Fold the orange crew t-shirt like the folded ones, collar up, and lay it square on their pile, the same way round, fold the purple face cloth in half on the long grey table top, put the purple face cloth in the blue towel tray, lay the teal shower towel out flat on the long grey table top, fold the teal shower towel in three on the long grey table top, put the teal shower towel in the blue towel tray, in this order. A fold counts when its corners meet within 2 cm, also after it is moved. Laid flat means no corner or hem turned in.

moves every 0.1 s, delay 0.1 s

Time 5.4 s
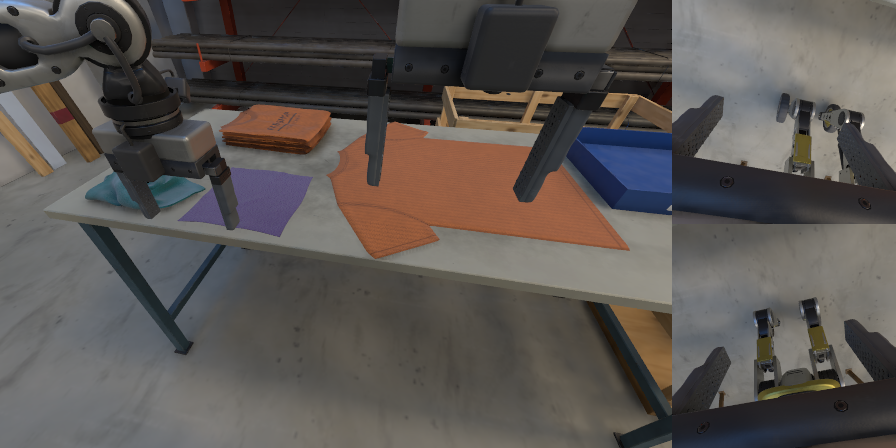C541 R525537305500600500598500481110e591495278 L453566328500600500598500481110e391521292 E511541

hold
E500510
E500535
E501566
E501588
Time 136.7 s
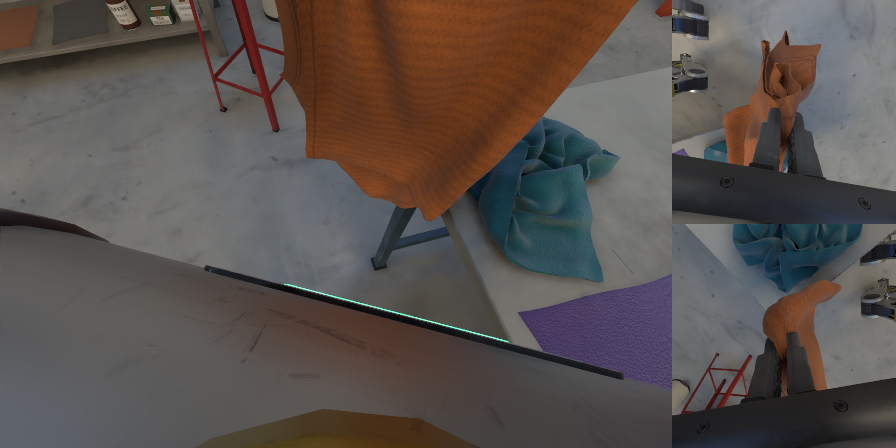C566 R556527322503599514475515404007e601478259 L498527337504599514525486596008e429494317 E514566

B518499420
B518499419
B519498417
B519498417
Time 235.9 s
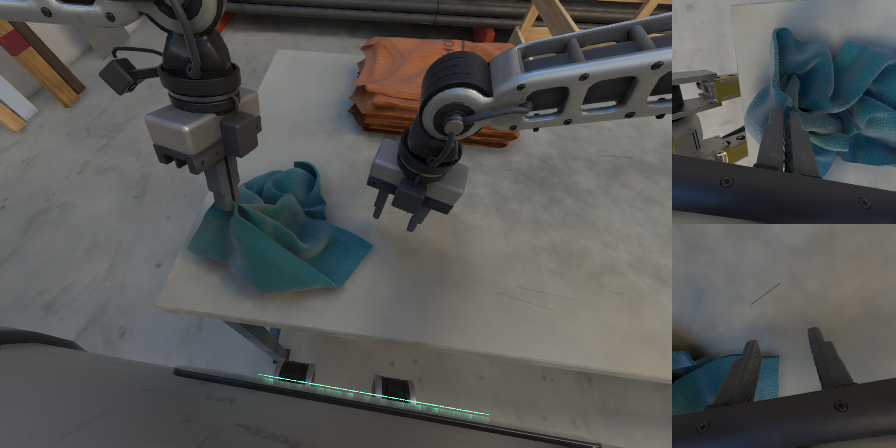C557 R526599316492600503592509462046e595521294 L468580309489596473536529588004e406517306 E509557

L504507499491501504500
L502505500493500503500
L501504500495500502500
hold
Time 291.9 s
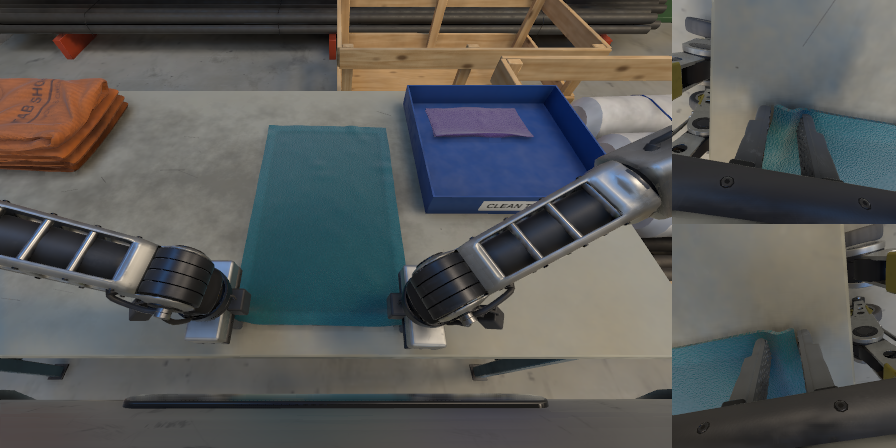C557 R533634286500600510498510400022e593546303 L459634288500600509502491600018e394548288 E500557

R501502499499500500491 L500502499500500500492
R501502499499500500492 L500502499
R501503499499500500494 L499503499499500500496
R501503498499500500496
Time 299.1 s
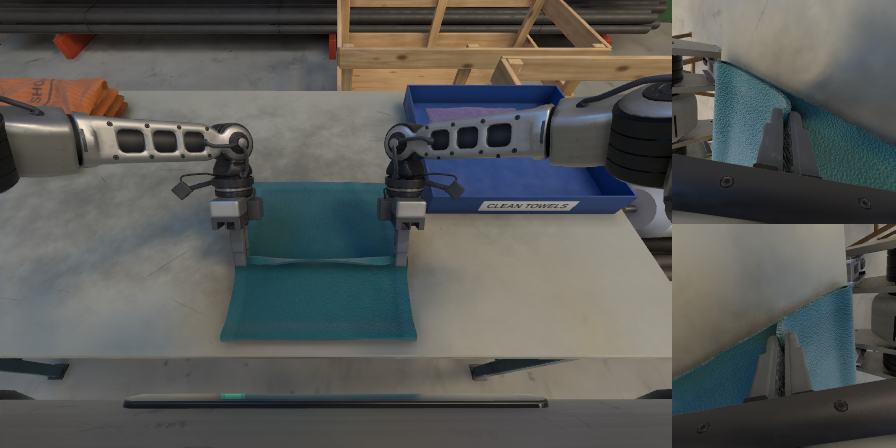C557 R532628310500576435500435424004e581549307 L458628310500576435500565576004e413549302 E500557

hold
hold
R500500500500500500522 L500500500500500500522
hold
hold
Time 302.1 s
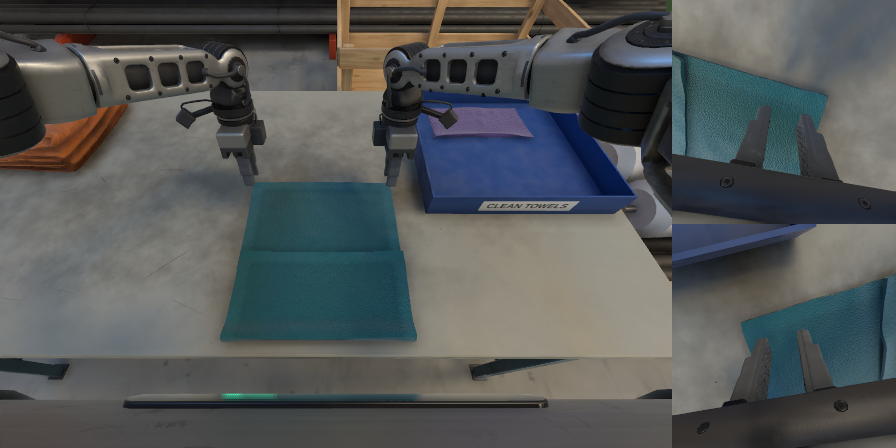C557 R531621358500599483501483401026e568541312 L457621358500598483500517598026e425542309 E500557

R500506509504500500500 L499506509504500500500
L500502503
hold
hold
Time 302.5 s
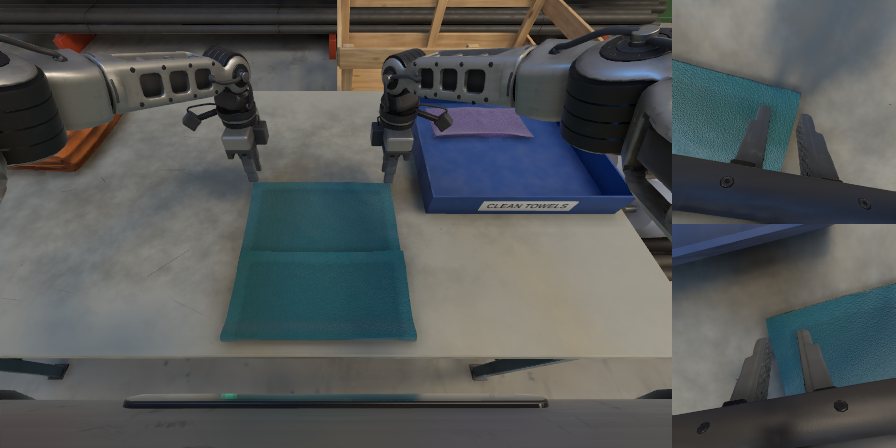C557 R531623361500599488501488401026e567542312 L457623362500599488500512599026e426543309 E500557

R500500500
hold
R500502500501500500510 L500502499501500500510
R500506500 L500506499
R501511500501500500500 L499511499501500500500
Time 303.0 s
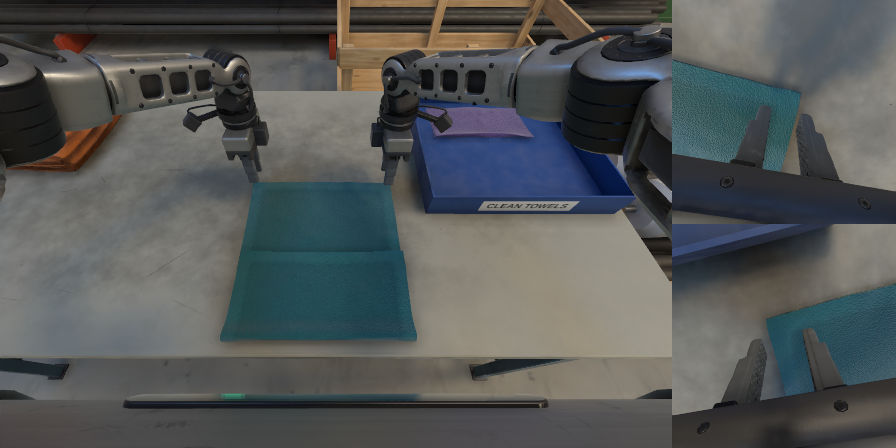C557 R531624361500599489500489401036e567542312 L457624362500599489500511599036e426544309 E500557

R501514501502500501500 L500514499502500500500
R501513501 L500513499
R501510501501500500500 L499509499501500500500
R500506501501500500500 L499506499501500500500
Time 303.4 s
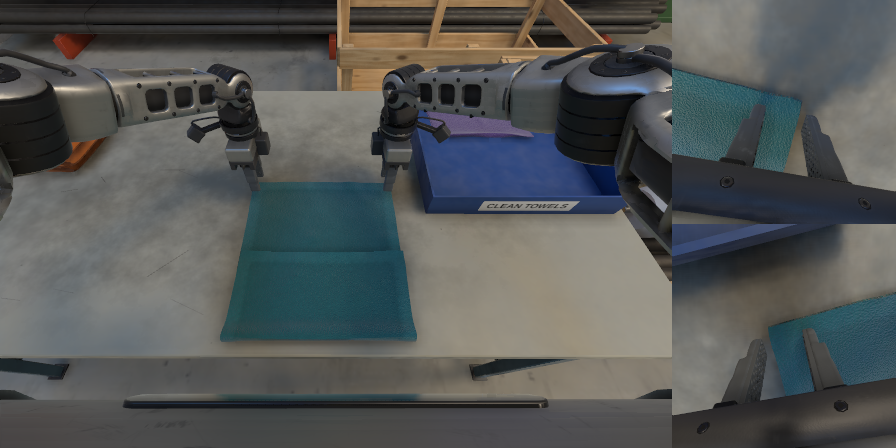C557 R531630362500600490500490400036e566545311 L457630361500600491500509600036e426546308 E500557

R500502500501500500500
hold
hold
hold
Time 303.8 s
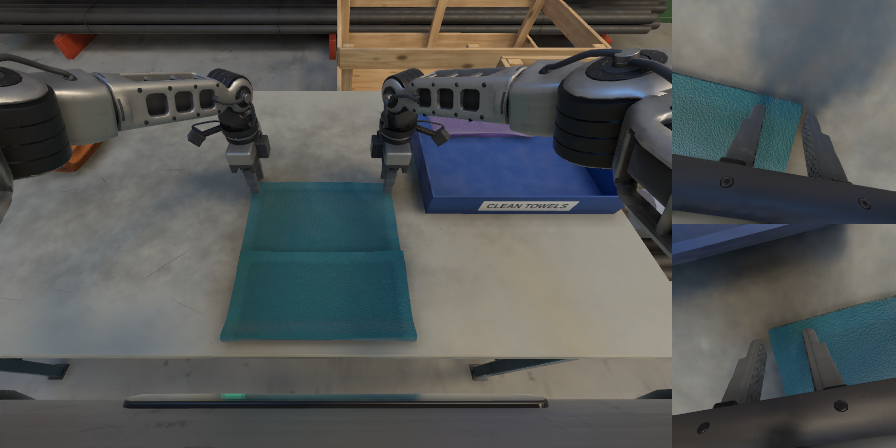C557 R531630362500600491501491400036e567546311 L457630361500600491500509600036e425547308 E500557

R500503500 L500503500
R500509500 L500508500
R500509499 L501507500
R500503499
L500501499
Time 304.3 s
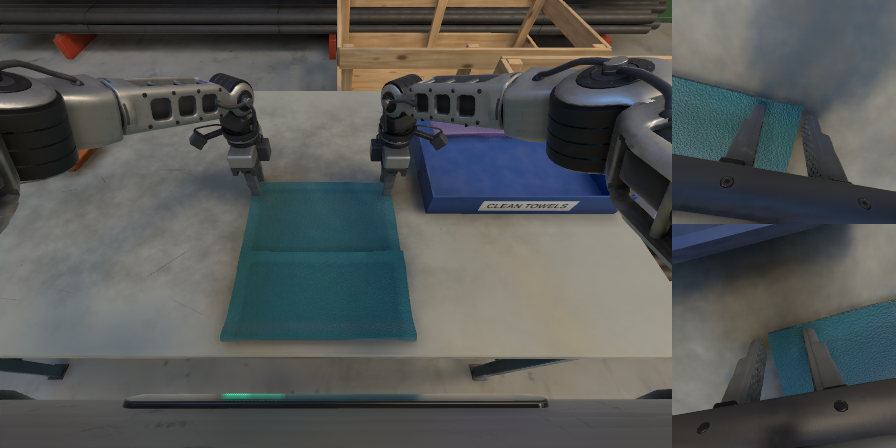C557 R531633361500600491500491400036e566547311 L457632361500600491500509600036e426548308 E500557

R500501500
R500503500 L500502500
R500503500 L500502500
R500503500 L500502500
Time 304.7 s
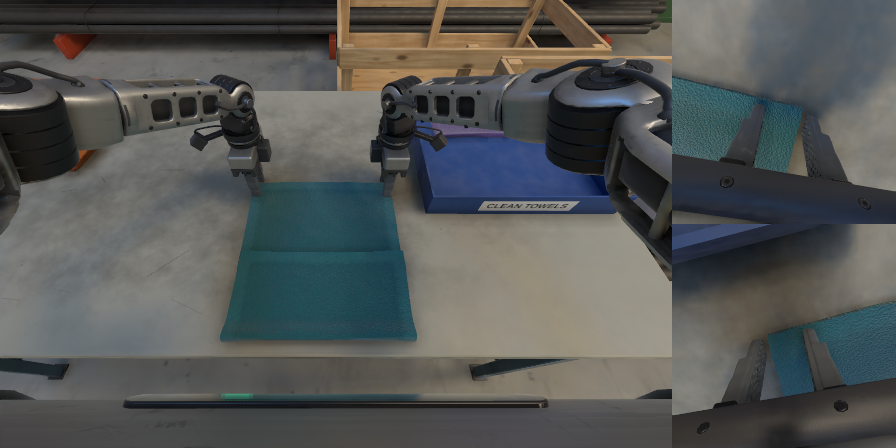C557 R531634361500600491500491400036e566548311 L457633361500600491500509600036e426548308 E500557

R500504500
hold
L500501500
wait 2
R500504500500500500491 L500501501500500500491
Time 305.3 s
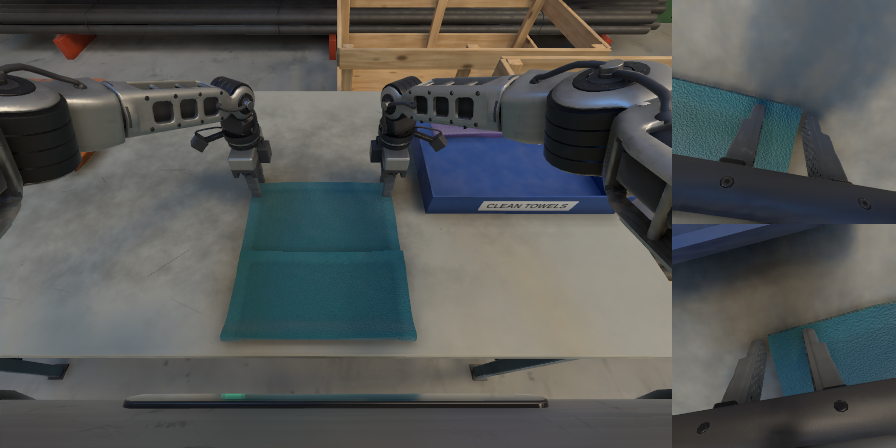C557 R531634362500600492500492400036e566548311 L457633361500600491500509600036e426549308 E500557

R500503500 L500502501
R500503499499500500491 L500503501500500500491
R500503500500500500491
R500503500500500500491 L500503500500500500492
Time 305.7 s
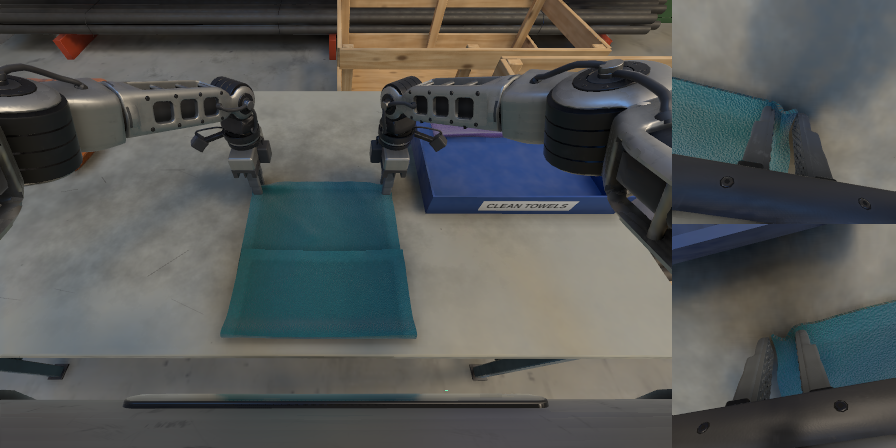C557 R531634362500600491500491400019e565548311 L457634361500600491500509600019e427549308 E500557

hold
R500503500500500500494 L500504501500500500495
hold
R500504501500499500497 L500503500500500500497
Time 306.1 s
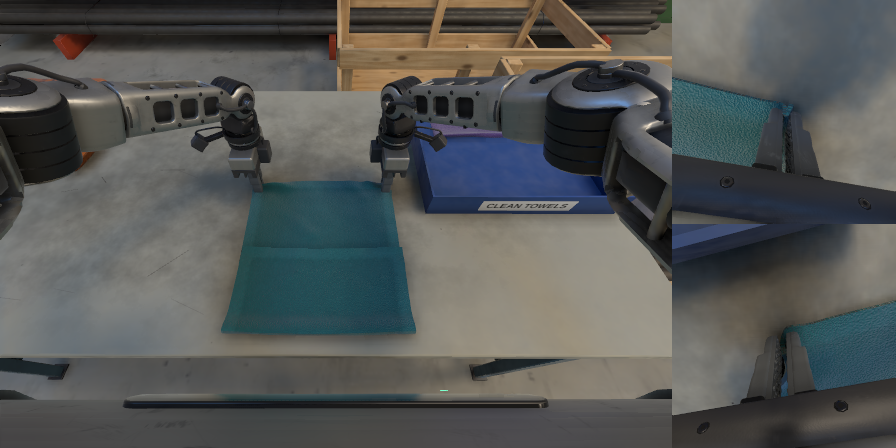C557 R531633362500600491500491400007e566548311 L457633361500600491500509600005e427549308 E500557

hold
R500504500500500500497
hold
hold
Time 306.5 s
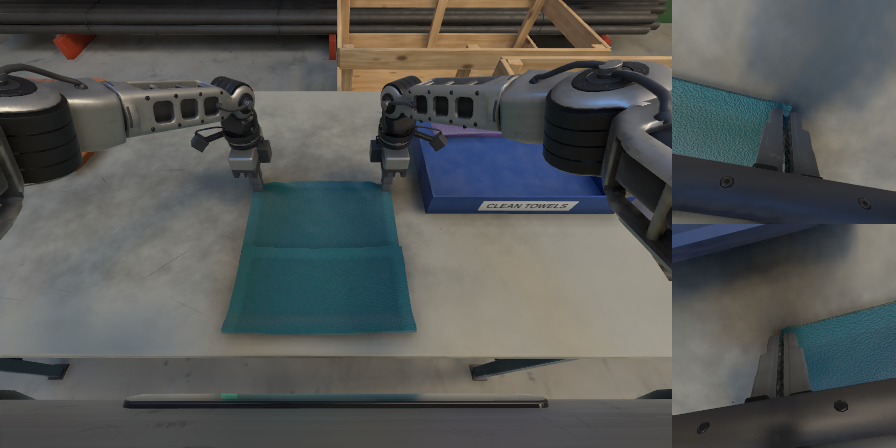C557 R531633362500600491500491400003e565548311 L457633361500600491500509600005e427549308 E500557

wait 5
R501497497501500500500 L500497497502500500500
R502490493503500499500 L500489494503500500500
R501483488504500500500 L500481489504500500500
R500478484505500500500 L501477485505500500500
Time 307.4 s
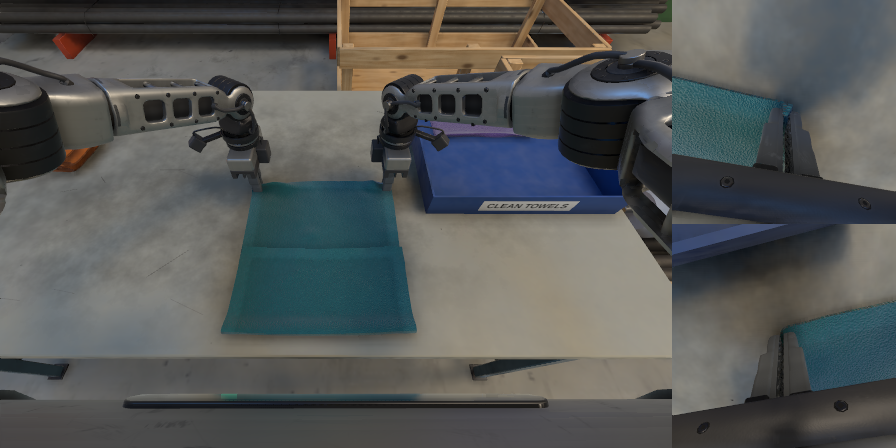C557 R532630359500600495500494400003e572542311 L457630359500600494500506600005e420544306 E500557

R501477481505500500500 L501478482505500500500
R500479479505500500500 L500480480505500500500
R500481478505500500500 L500481479505500500500
R500481478504500500500 L500481478505500500500
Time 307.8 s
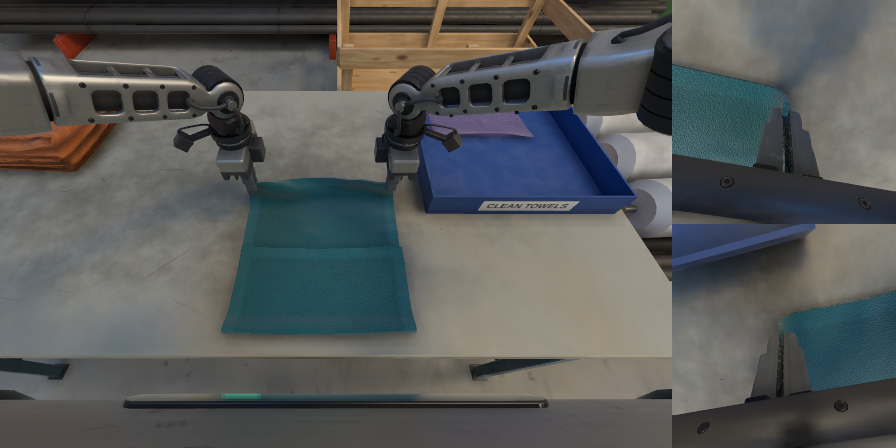C557 R532621351500600503500503400003e583532309 L457621351500600503499497600004e409536302 E500557

R500481478504500500500 L500481478505500500500
R500481478505500500500 L500481478505500500500
R500481478505500500500 L500481478504500500500
R500481479504500500500 L500481478504500500500
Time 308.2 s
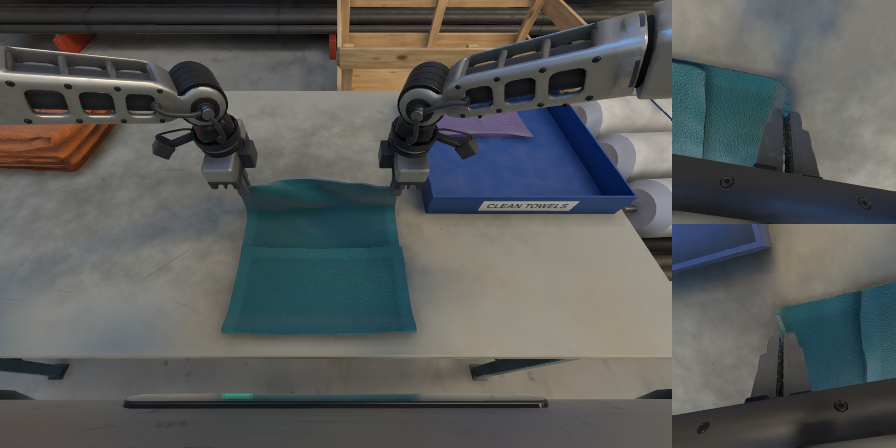C557 R532612341500599510500510401003e590524306 L457612341500599511499489599004e401531297 E500557

R500481479504500500500 L500481479504500500500
R500481478504500500500 L500481479505500500500
R500481478504500500500e507485493 L500481479505500500500
R500481480505500500500e506484493 L499482479504500501500
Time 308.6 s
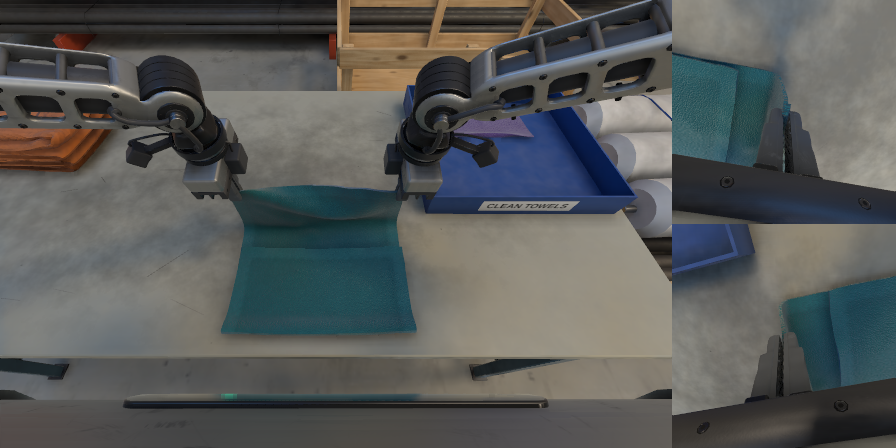C557 R532603331500599517500517401003e595518302 L457603331500598518499482598004e395527291 E500557

R500486484 L500486483503500500500
R500491489502500500500 L500490489502500500500
R500496494 L500495495
L500499499501500500500
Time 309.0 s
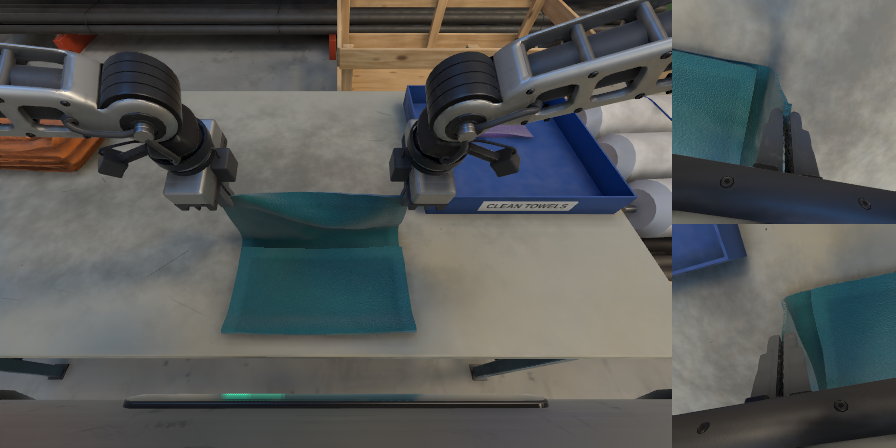C557 R532598325500598522500522402003e596514300 L457598325500598522499478598004e392525288 E500557

hold
hold
hold
R500500501
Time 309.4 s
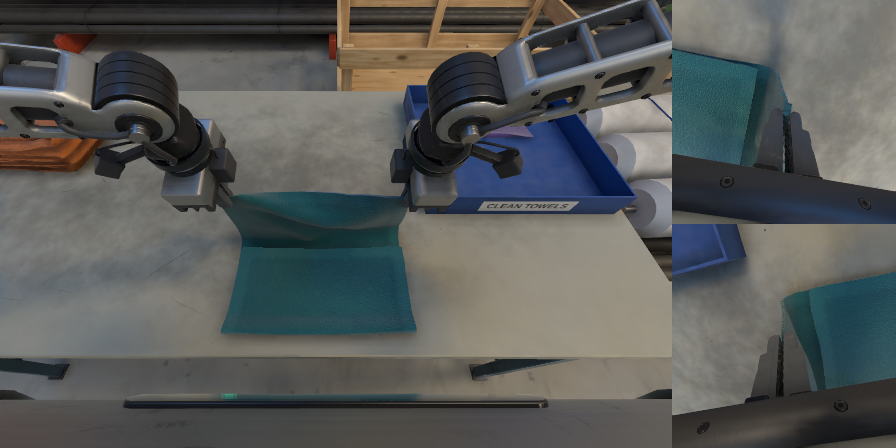C557 R532598325500598521500521402003e597514300 L457598325500598522499478598004e392525288 E500557

R500500502 L500500501 B499500500
R500500503 L500500503 B497500500
R499499504 L500500504 B496500500
R499499505 L500500505 B495500500
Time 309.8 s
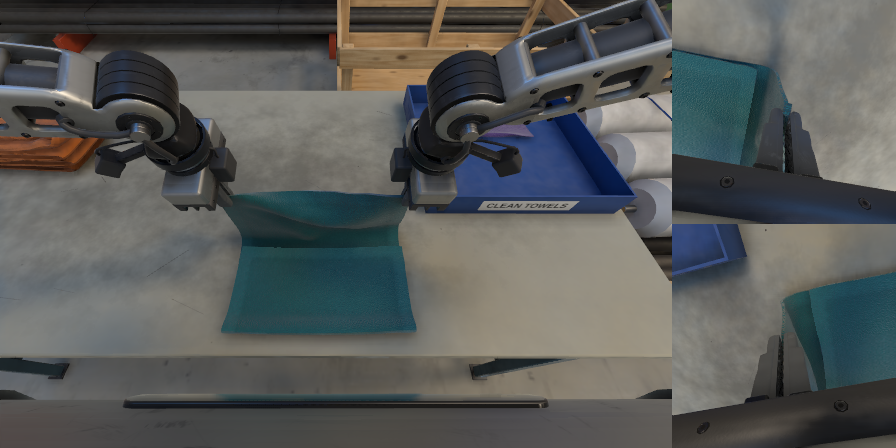C557 R532598326500598521500521402003e596515300 L457598325500598522499478598004e392525288 E500557

R500500506 L500500507 B493500500
R500500508 L500500508 B492500500
R500500509 L501499509e503496503 B491500500
R500500510 L500499511 B490500500
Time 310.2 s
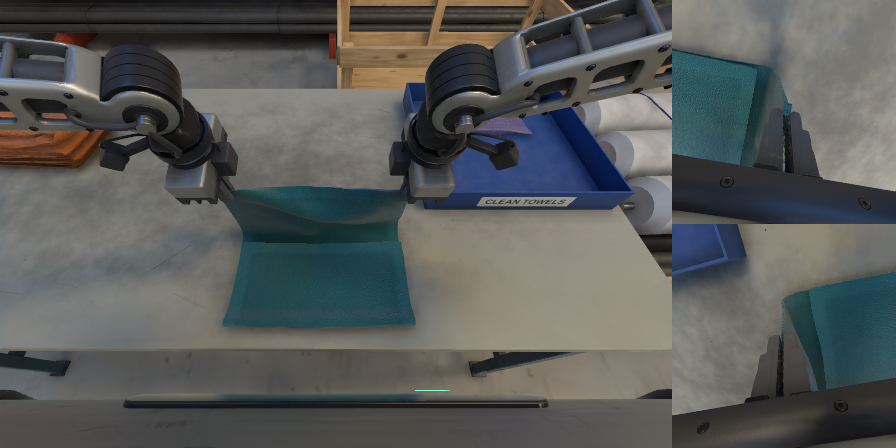C557 R532598329500598521500521402003e596515300 L457598328500598522499478598004e393524289 E500557

R500500511 L500500512 B489500500
R500500512 L500500512 B488500500
R500500513 L500500513 B486500500
R500500514501500500500 L500500514 B485500500
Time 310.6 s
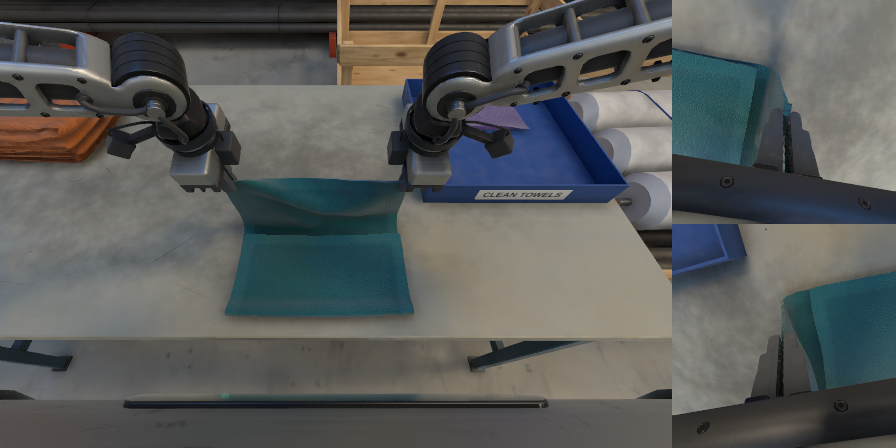C557 R532598334500598521500521402003e595516301 L457597334500598522499478598004e395524291 E500557

R500500515 L500500514 B485500500
R500500516 L500500515 B485500500
R500500516 L500500516 B485500500
R500500515 L500499516 B484500501
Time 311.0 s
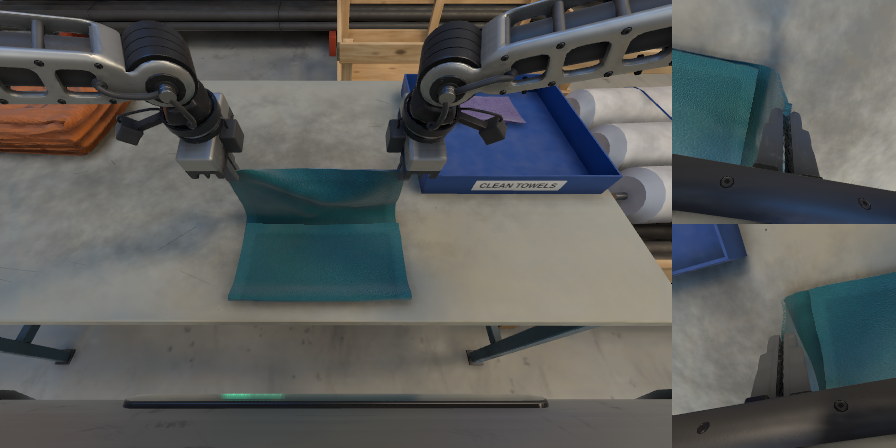C557 R532598341500598522500522402003e593517302 L457598340500598522499478598004e398524293 E500557

R500500516 L500499516 B484500501
R500500516 L500500516 B484500500
R500500516e492500504 L500500517 B484500500
R500500516 L500500516 B484500500
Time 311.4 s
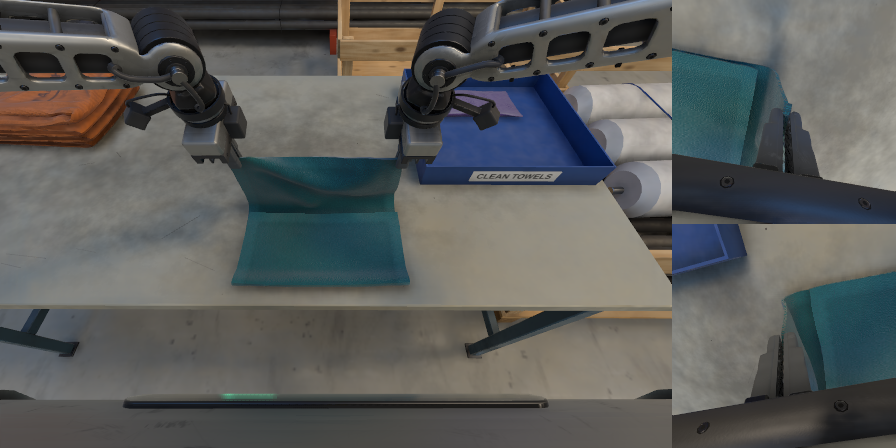C557 R532598348500598522500522402003e590517303 L457597348500598522499478598004e400525295 E500557

R500499516 L500500515 B484500500
R500499515 L500500515 B484500500
R501500515 L500500515 B485500500
R500500514 L500500514 B486500500
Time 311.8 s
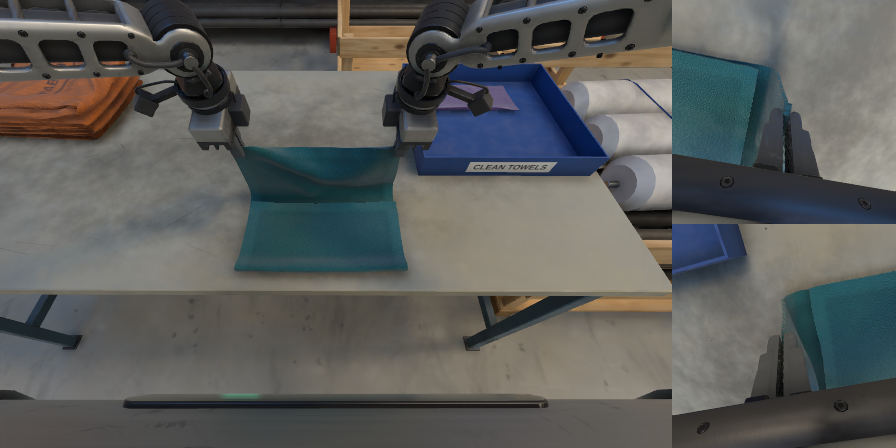C557 R532597355500598522500522402003e588519305 L457598355500598522499478598004e404526298 E500557

R500500513 L500500514 B487500500
R500500513 L500500513 B488500500
R500500512 L500500511 B489500500
R500500510 L500500510 B489500500
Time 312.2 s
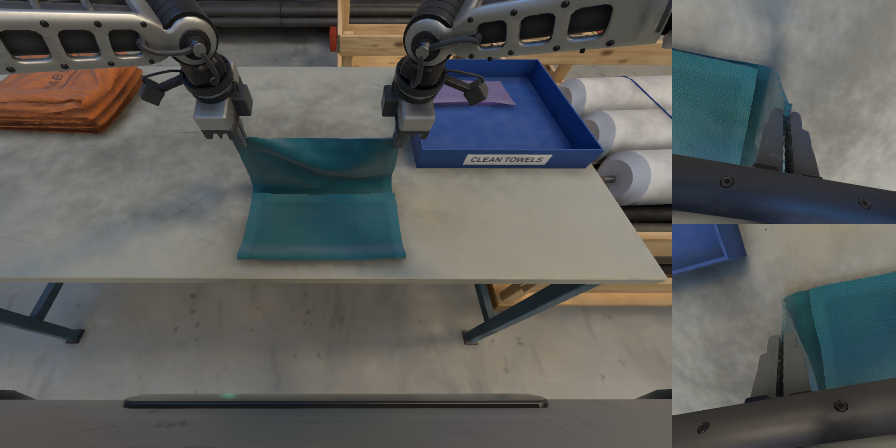C557 R532597361500598522500522402003e585520306 L457597360500598522499478598004e406527300 E500557

R500500509 L500500509 B490500500
R500500508 L500499508 B492500500
R500500507 L500500507 B494500500
R500500506 L500500506e504496502 B495500500
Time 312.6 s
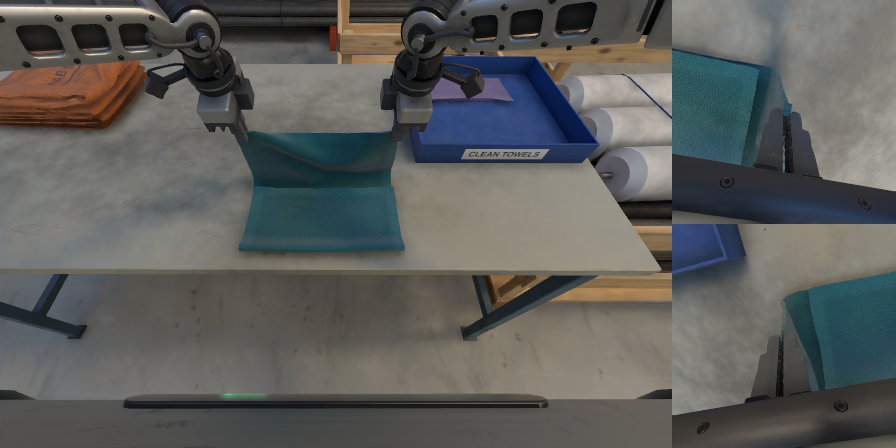C557 R532597364500598522500522402003e584521308 L457597364500598522499478598004e408527302 E500557

R500500504 L500500504e503498502 B496500500
R500500502 L500499502e501501501 B497500500
L500501501e500501500
Le501498500
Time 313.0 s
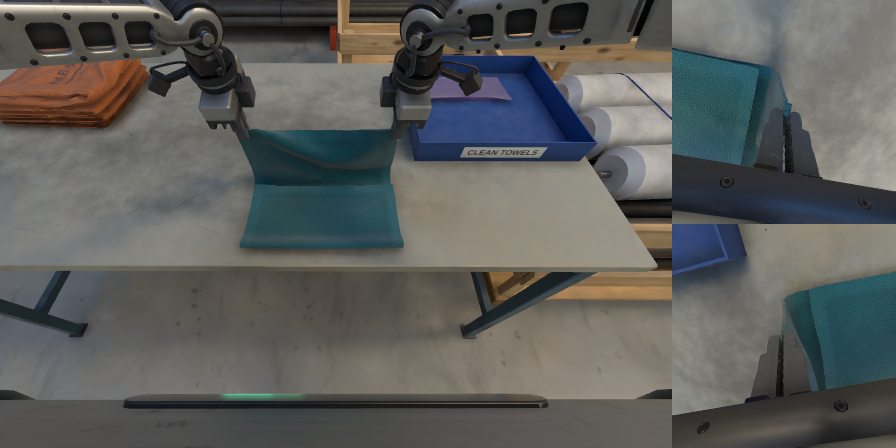C557 R532598366500598522500522402003e583522308 L457598366500598522499478598004e409527303 E500557

R500500501
hold
hold
hold
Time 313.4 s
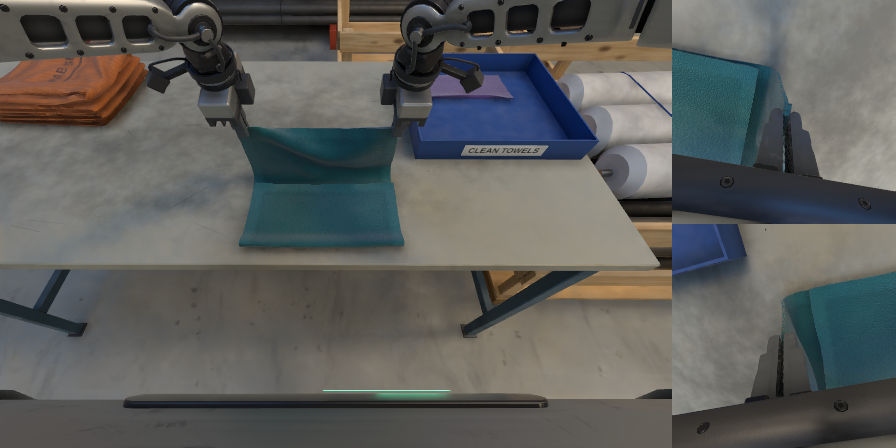C557 R532597366500598522500522402003e583521308 L457597366500598522499478598004e410525303 E500557

L500500500
hold
hold
hold
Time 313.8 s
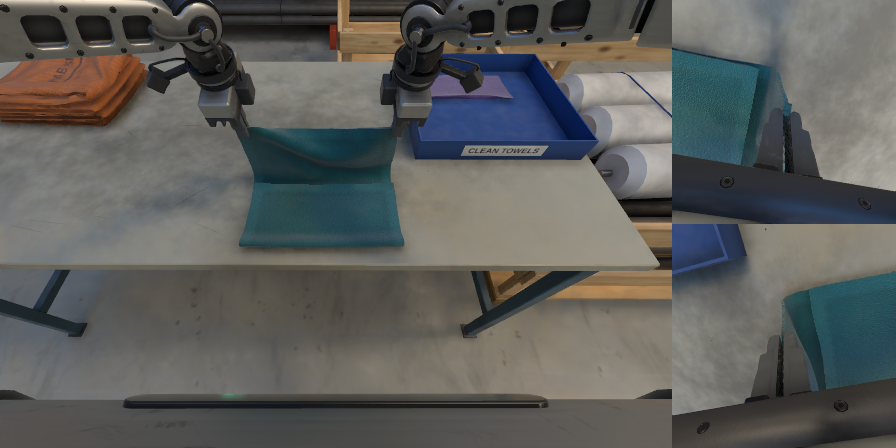C557 R532597366500598522500522402003e583521308 L457597366500598522499478598004e410525303 E500557

hold
R500503494502500500500 L500503495502500500500
R500507488503500500500 L500507489503500500500
R501510484504500500500 L501511483504500500500
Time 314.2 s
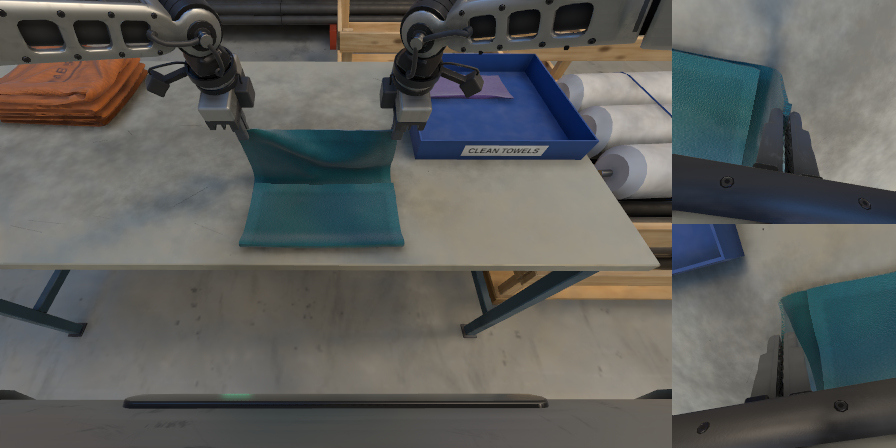C557 R531599363500597524500524403003e585521307 L457598363500597524500476597004e408526301 E500557

R502512481505500500500 L501513481505500500500
R501514479506500500500 L501514480506500500500
R500514479505501500500 L500514479506500500500
R500514479505501500500 L500515479505501500500
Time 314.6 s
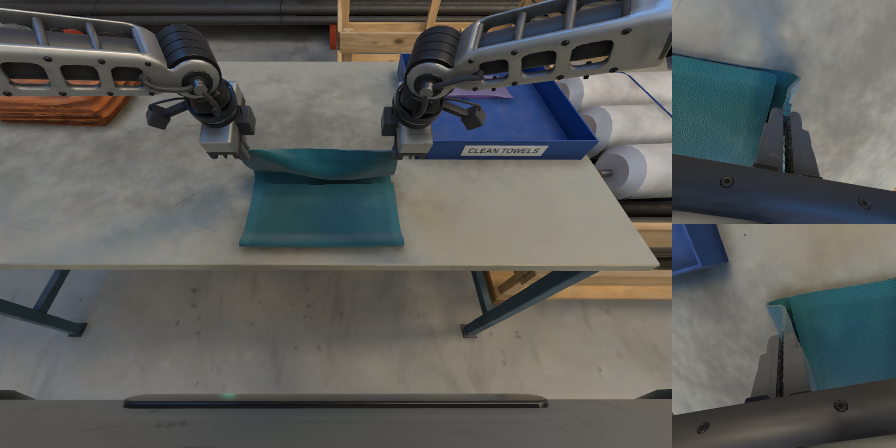C557 R532604354500595532500532405003e589521306 L458604354500595532500468595004e402527298 E500557

R501515480505500500500 L500515480505501500500
R501515480505500500500 L500515480505500500500
R500515479505500500500 L501515480505500500500
R500516479504500499500 L500515480504500500500
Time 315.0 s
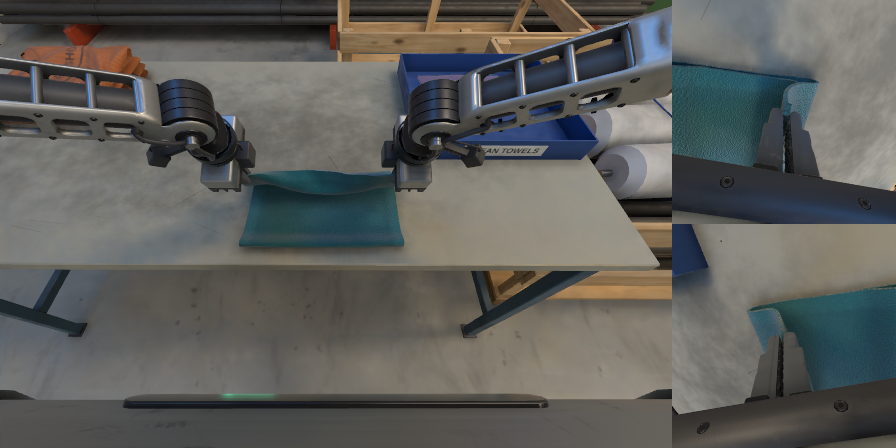C557 R532611345500592539500539408003e592524305 L458611345500592539500461592004e399531295 E500557

R500516480504500499500e500507501 L500515480504500500500
R499516480504500500500 L499516481505500500500
R499515480504500500500 L499516480504500500500e497511496
R500516481504500500500 L500516480504500500500e498510497
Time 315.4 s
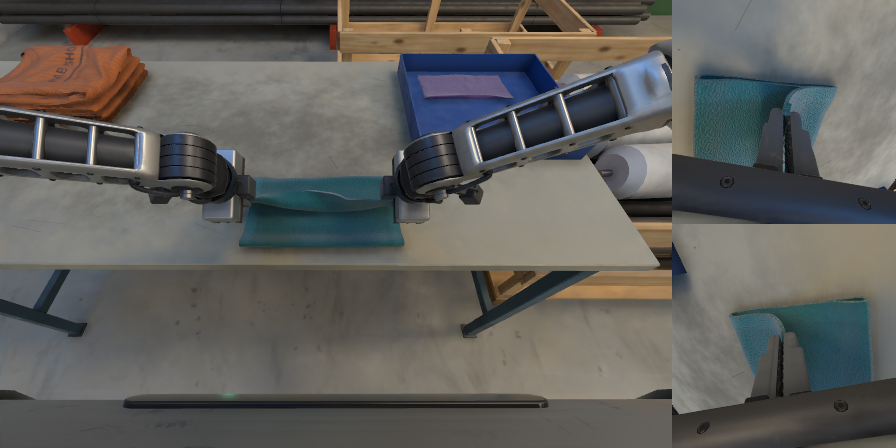C557 R532618336500590544500544410003e592529305 L458618336500590545500455590004e396536293 E500557

R500516482503500500500 L500515481503500500500
R500512485502500500500 L500513485502500500500
R500508489502500500500 L500509490502500500500
R500505495 L500504495
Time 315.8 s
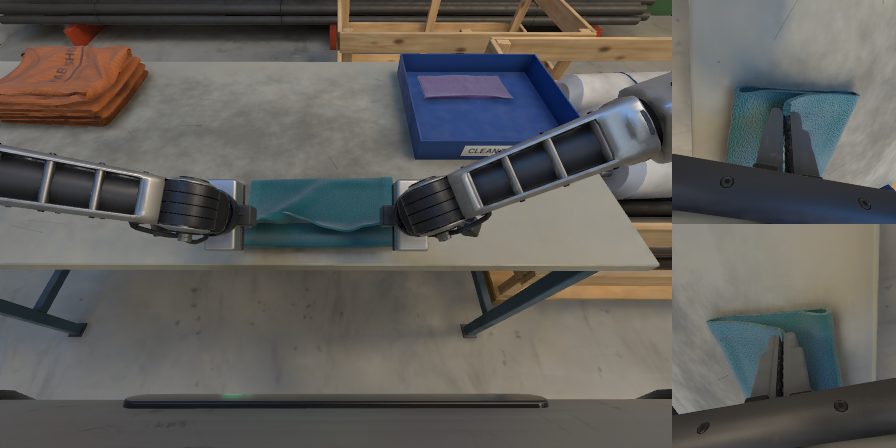C557 R532624330500588548500548412003e591535305 L458624330500588548500452588004e396541292 E500557

hold
hold
hold
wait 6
R501500499502500500500 L500500501502500500500
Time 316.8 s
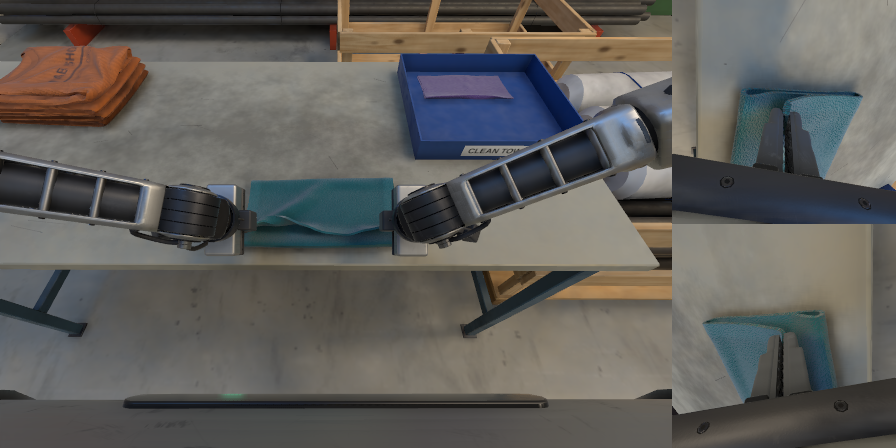C557 R532624329500588548500548412003e591535305 L458624329500588548500452588004e396541292 E500557

R501500497504500500500 L500501501504500500500
R501501496506500500500 L500501501506500500500
R501501496507500500500 L500500502507500500500
R500500497506500500500 L500500502506500500500
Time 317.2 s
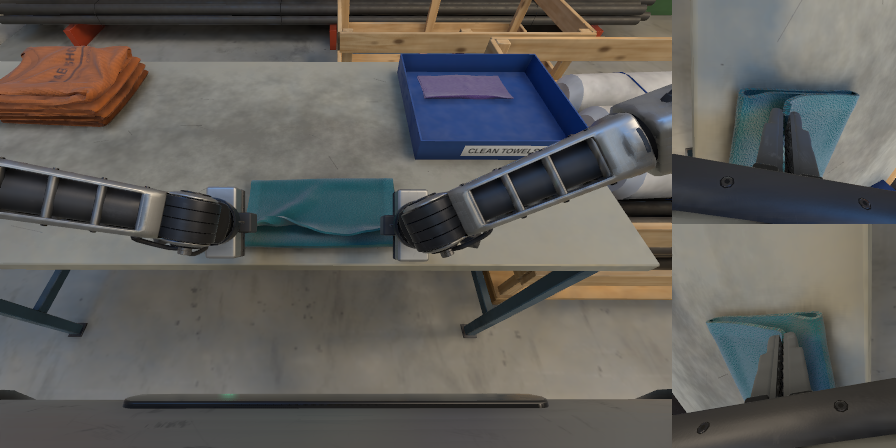C557 R532624328500584554500554416003e592538305 L458624330500584554500446584004e395543291 E500557

R500500498504500500500 L500500501505499500500
R500500499
R500500499501500500500
hold
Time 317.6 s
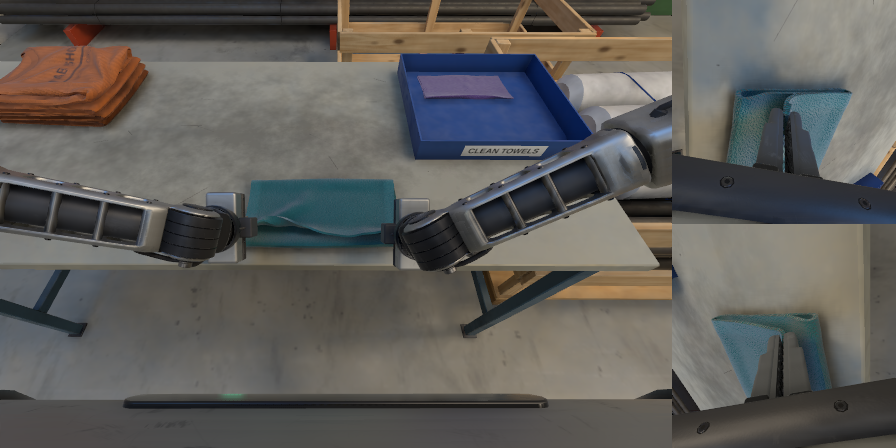C557 R532624327500582558500558418003e591539305 L458624330500581558500442581004e395544291 E500557

R500500500
hold
R500500501500500500521 L500500500500500500520
hold
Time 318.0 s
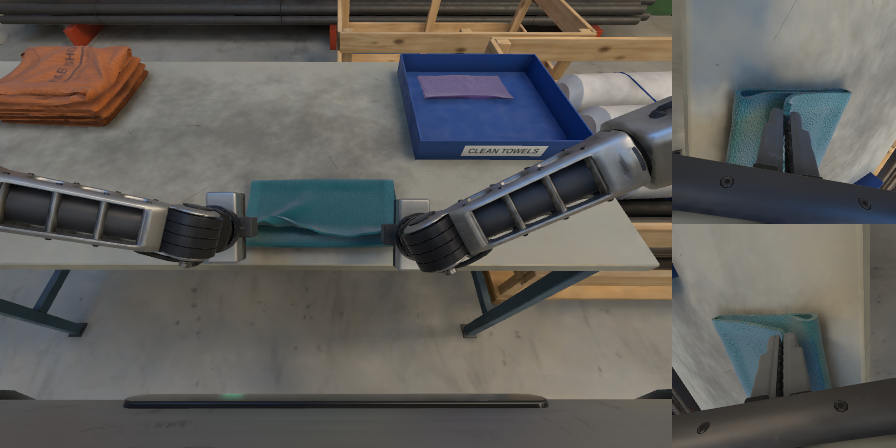C557 R532624327500582558500558418020e591539305 L458624330500581558500442581013e395544291 E500557

R500499500
hold
hold
hold
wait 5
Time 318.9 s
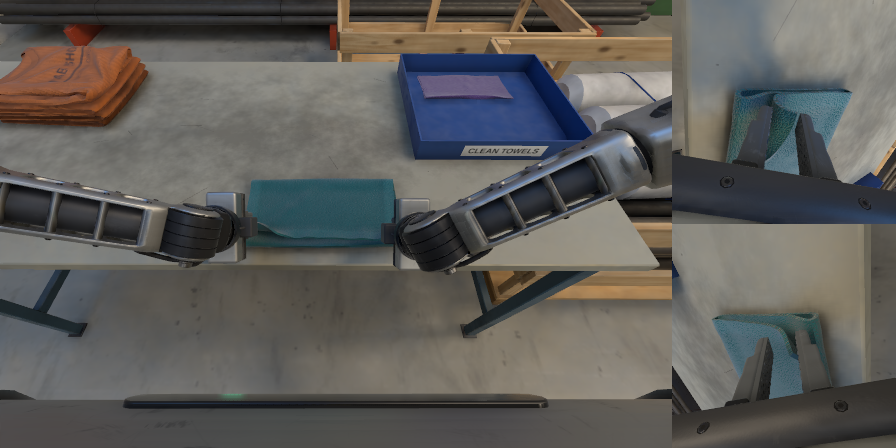C557 R532624327500581558500558419024e592539305 L458624330500581558500442581024e395544291 E500557

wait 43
R500498494 L500498494499501500500
R500496487499499500500 L500495488
R500493486497499500500 L499491486497500500500
R500489489495500500500 L499489487495500500500
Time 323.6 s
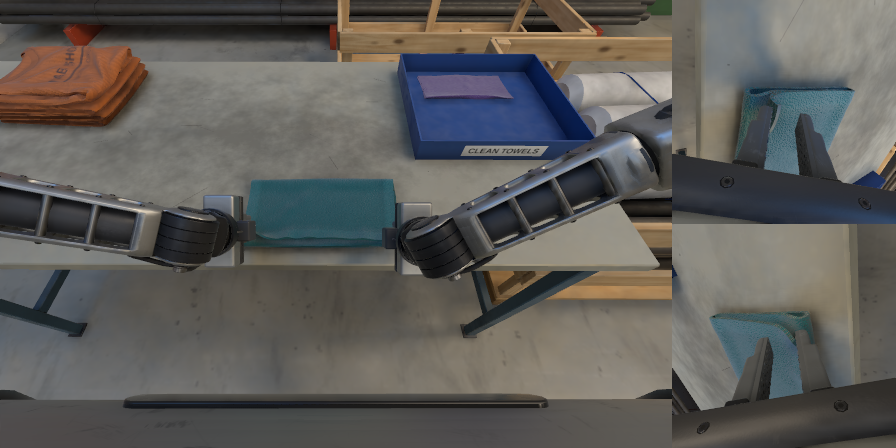C557 R532622323500583556500556417024e592539304 L458622326500583556500444583024e394543289 E500557

R500487494491500500500e502481500 L500487490491500500500
R501485497487500500500 L501485492487500500500e499478503
R501481498486500500500 L500481494486500501500
R500480499486500500500 L501480495486500501500
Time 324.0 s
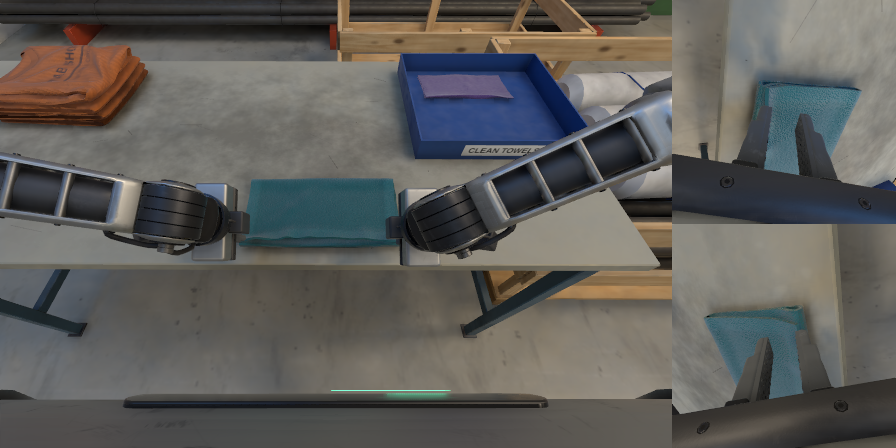C557 R533615321500591541500541409024e595528303 L458615322500591541500459591024e393535290 E500557

R500483500489500500500 L500483496488500500500
R500487500492500500500 L500487498492500499500
R500493500 L500494499496500500500
hold
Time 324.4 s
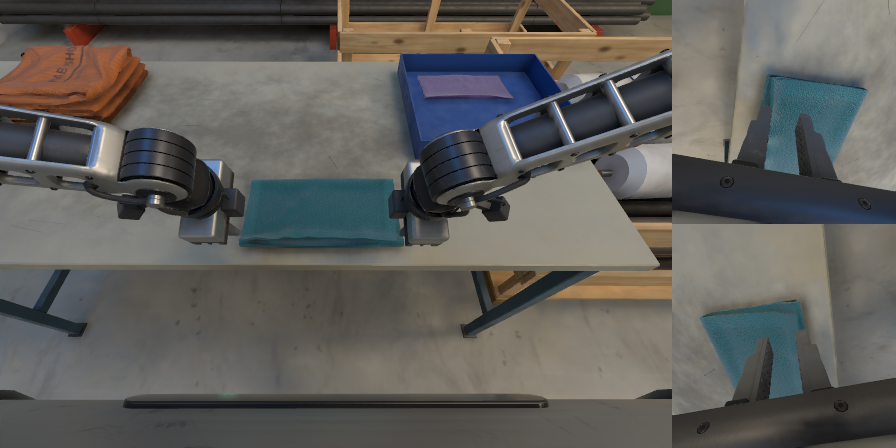C557 R533609321500595530501530405024e596522302 L458609321500596529500471596024e393530289 E500557

hold
L500500500
hold
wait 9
R498504503497501500491 L500504502497500500491
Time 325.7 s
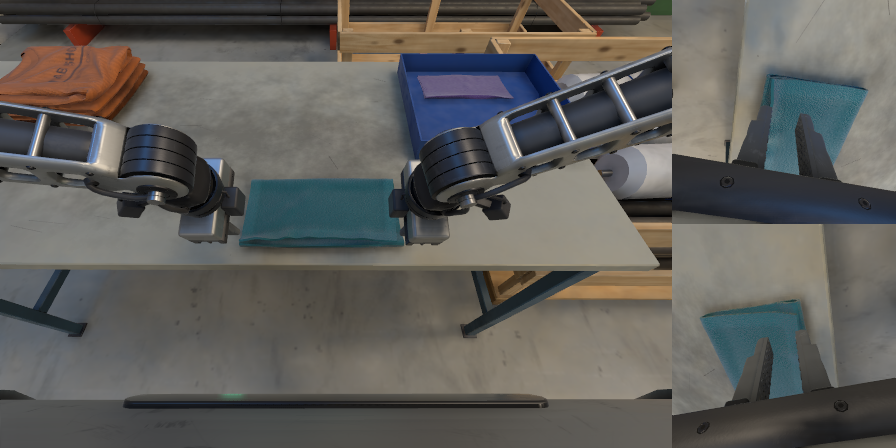C557 R533609321500595530501530405024e596523302 L458609321500596529501471596024e393530290 E500557

R496509506494501500500 L501509504495500499500
R494513507492500500500 L501513506493500499500
R493515507491500500500 L501516506491500500493
R494516506490500500500 L501517505490500500500
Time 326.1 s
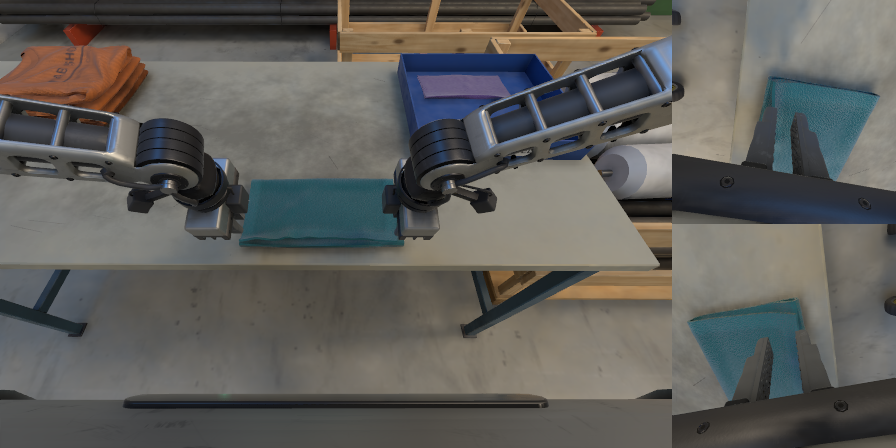C557 R530615324500598519500519402015e592525305 L458615324500598519500481598007e395532292 E500557

R495518505490500500494 L500518504490500500497
R497518503491500500500 L500518503491500500500
R498518502492501501497 L501518501492500500500
R499518501494501501500 L500518501494500500500
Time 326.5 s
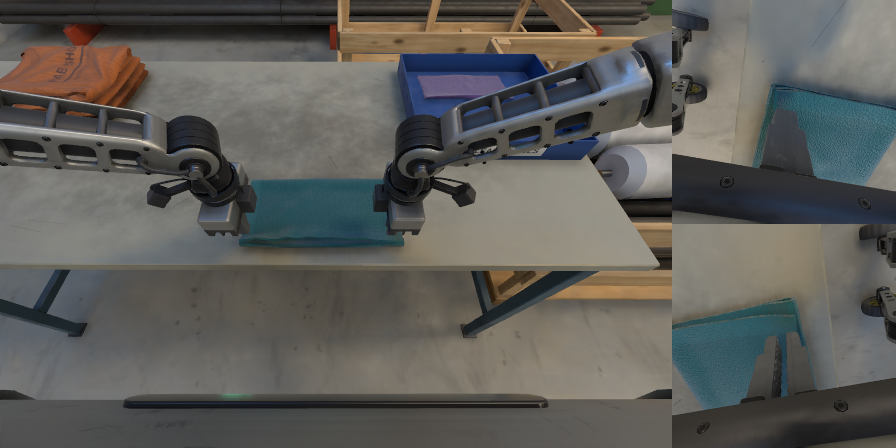C557 R529623325500600504499504400000e589531307 L458623325500600505500495600000e400535296 E500557

R500518501496500500500 L500518501496500500500e507507505
R500515500 L500515500498500500500e506506504
R499511500499500500500 L500510500499500500500e503504502
R500505500499500500500 L499505500
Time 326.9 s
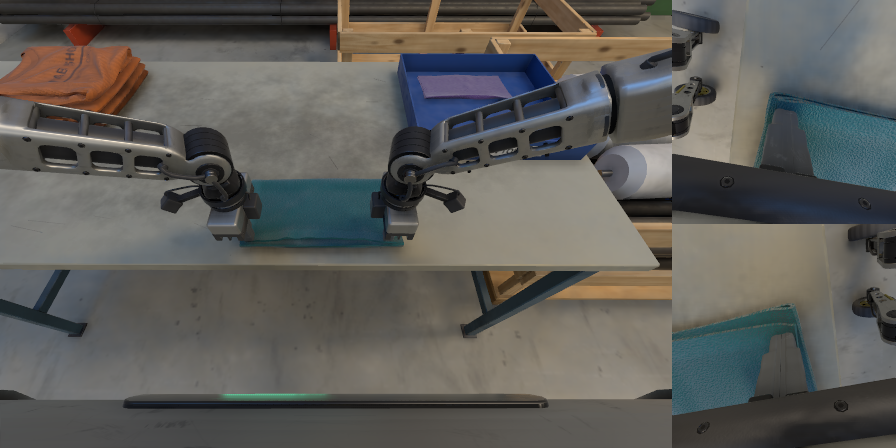C557 R528629326500600500499500400000e586535307 L458629325500600500500500600000e402538297 E500557

L500502500
hold
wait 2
R500503500 L500502500
L500504500
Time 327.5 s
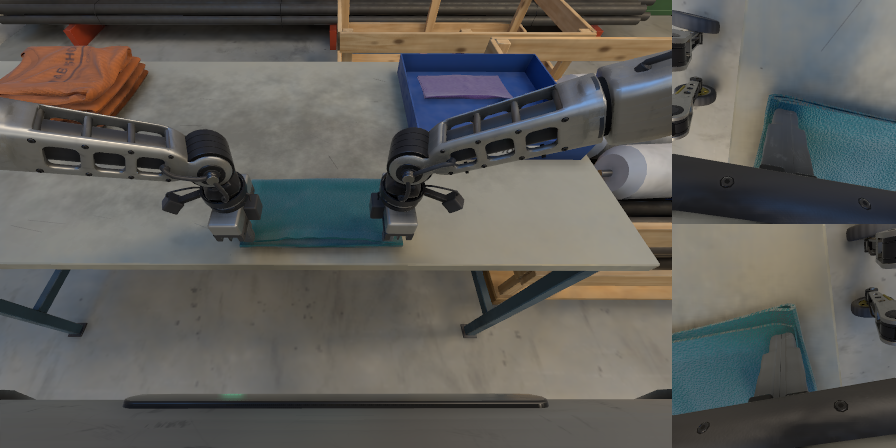C557 R528629326500600500499500400000e586536307 L458630325500600500500500600000e402538298 E500557

L500503500
hold
hold
R501501500
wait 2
